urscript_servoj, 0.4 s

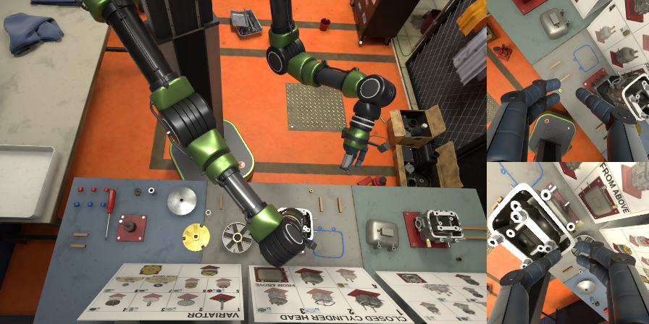R joints -9 51 37 38 -101 77, 683 -58 254, -3 -1 -100, 44 -90 -1, 20, tips 0 -18 144, 12 19 147, -12 19 147. L joints 10 14 105 42 -89 104, 621 225 316, 37 1 -93, 32 -94 12, 21, tips 0 20 146, 12 -18 146, -12 -18 146. Torso joints 791. Base. Camera 741 -252 1080, -34 23 -91, 48 88 4
servoj([-0.1641, 0.8846, 0.6494, 0.6696, -1.7589, 1.3410]) # right
rq_move(214) # right
set_thumb([0.000, -0.018, 0.144]) # right
set_index([0.012, 0.019, 0.147]) # right
set_middle([-0.012, 0.019, 0.147]) # right
servoj([0.1675, 0.2480, 1.8290, 0.7384, -1.5452, 1.8081]) # left
rq_move(213) # left
set_thumb([0.000, 0.020, 0.146]) # left
set_index([0.012, -0.018, 0.146]) # left
set_middle([-0.012, -0.018, 0.146]) # left
set_torso([0.791])
set_base([0.000, 0.000, 0.0000])

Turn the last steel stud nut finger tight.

servoj([-0.1602, 0.9143, 0.5968, 0.6716, -1.7063, 1.3225]) # right
rq_move(172) # right
set_thumb([0.000, -0.038, 0.148]) # right
set_index([0.012, 0.020, 0.147]) # right
servoj([0.1717, 0.2510, 1.8229, 0.7422, -1.5458, 1.8048]) # left
set_thumb([0.000, 0.019, 0.145]) # left
set_middle([-0.012, -0.018, 0.147]) # left
set_base([0.001, 0.000, 0.0025])
